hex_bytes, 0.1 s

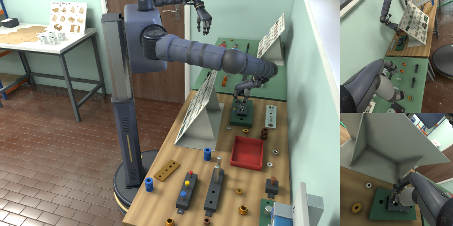R 328 751 1174, 0 100 1, -85 -1 52, 5, tips 15 38 125, 24 56 125, 6 59 127, -10 42 59, -21 41 54. L 189 579 1770, 0 100 0, -45 0 89, 57, tips 15 -11 124, 24 -82 125, 6 -83 126, -10 -40 66, -21 -40 59. Base. Camera 1672, -2 56 83, 100 4 0

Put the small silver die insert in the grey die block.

7518108177FA803702FFF800800800800800800800800800800800800800800800800800800800800800699800800800800800800800800800800800800800800800800800800
